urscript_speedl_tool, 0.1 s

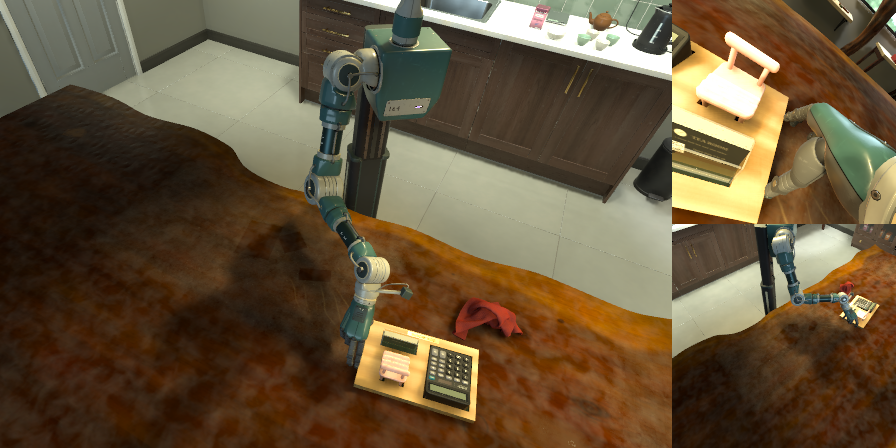R 139 1058 576, 7 100 -4, -38 -1 -93, 96, tips 10 -9 122, 24 106 124, 6 106 126, -10 40 66, -22 39 59. Base. Camera 1840, 5 71 70, 100 -7 0

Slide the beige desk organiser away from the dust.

speedl(in_tool([0.211, 0.020, 0.017, 0.00, 0.00, 0.00]), a=5)
rq_move(2)
set_thumb([0.000, 0.000, 0.000])
set_index([0.000, 0.000, 0.000])
set_middle([0.000, 0.000, 0.000])
set_ring([0.000, 0.000, 0.000])
set_little([0.000, 0.000, 0.000])
set_base([0.000, 0.000, 0.00])
